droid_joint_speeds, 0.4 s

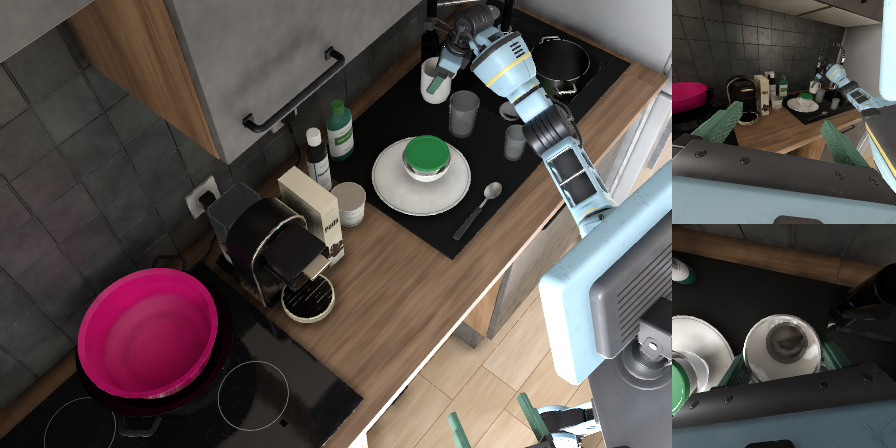R joints 100 82 -20 39 -121 98 -32, 356 -853 111, 36 -13 -92, -33 -94 0, 78. L joints 98 49 -28 132 -81 47 0, 399 76 319, 26 -96 -7, -96 -25 -17, 110. Torso joints 365. Camera 575 401 1391, 4 -54 -84, -100 5 -7

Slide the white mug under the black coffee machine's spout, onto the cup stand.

[0.18, -0.05, -0.03, 0.01, -0.13, 0.08, 0.01, 0.39, 0.00, 0.00, 0.00, 0.00, 0.01, 0.00, -0.01, 0.00, 0.000]
